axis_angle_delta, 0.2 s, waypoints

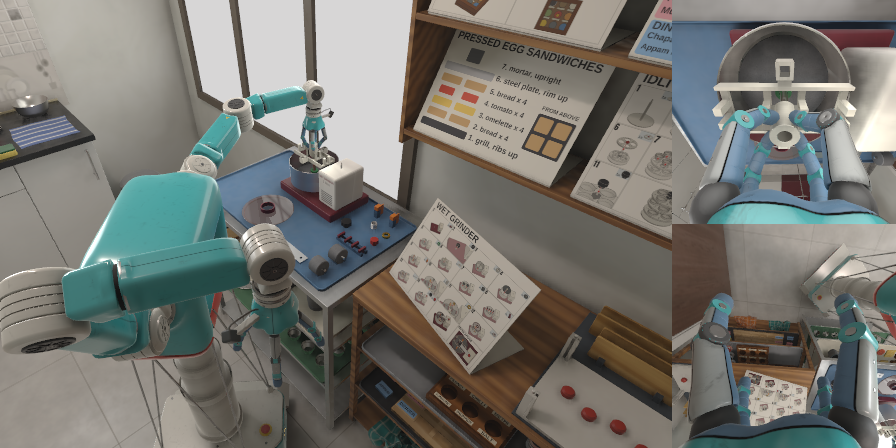R 315 -367 395, 0 0 -100, 0 100 0, 126, tips 0 -73 123, 72 0 123, 0 72 123, -72 0 123. L 399 689 213, -2 -4 -100, 99 -13 -1, 23, tips 0 17 122, 16 0 122, 0 -20 123, -22 0 123. Base. Camera 384 -833 1035, 5 78 -63, 100 -7 0

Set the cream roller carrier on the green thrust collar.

right position: 0.0 0.0 0.0; index: 0.0 0.0 0.0; ring: 0.0 0.0 0.0
left position: 0.0 0.0 -3.0; gripper: 0.9; thumb: -0.1 -2.5 -1.5; index: -3.3 -0.3 -2.4; middle: -0.4 4.1 -3.4; ring: 4.2 -0.2 -3.5
base: 0.0 0.0 0.0
